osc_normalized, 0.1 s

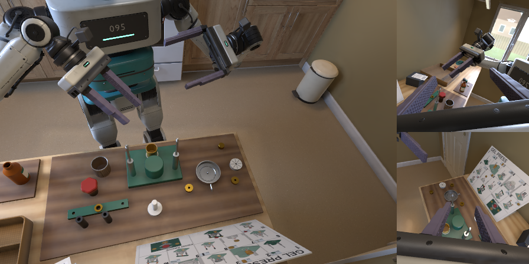R 426 -61 353, 54 51 -67, 68 -73 0, 59. L 369 108 421, 5 -100 -8, -90 -8 43, 128. Base. Camera 854 -149 860, -47 36 -81, 47 88 12

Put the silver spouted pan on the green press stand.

[0.000, 0.000, 0.000, 0.000, 0.000, 0.000, 0.08, 0.000, 0.000, 0.000, 0.000, 0.000, 0.000, -1.00, 0.039, 0.001, -0.016]
